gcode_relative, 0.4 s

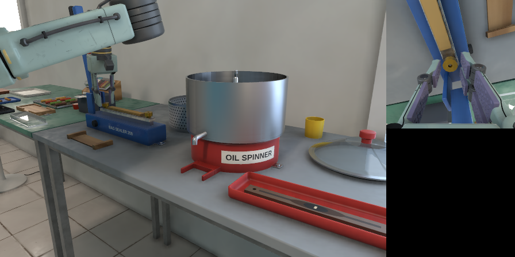R 697 267 865, 3 11 -99, -96 29 0, 31. Base. Camera 146 -601 1048, 73 63 -29, 65 -76 -2

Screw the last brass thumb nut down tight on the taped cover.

G91 G1 X1.9 Y1.2 Z0.4 A0.1 B0.0 C48.9 S31.4
